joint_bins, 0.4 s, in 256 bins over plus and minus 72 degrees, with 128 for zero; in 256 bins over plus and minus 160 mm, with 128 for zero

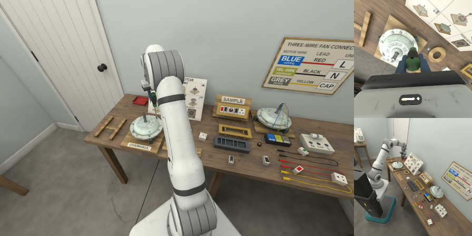R joints 17 35 76 0 68 -8, 652 -184 223, 1 0 -100, -16 -99 0, 31. Torso joints 466. Base. Head -35 43. Camera -10 103 706, 60 -42 -68, -57 -82 0

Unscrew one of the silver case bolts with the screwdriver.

128 128 128 127 128 37 50 128 128 128 128 128 128
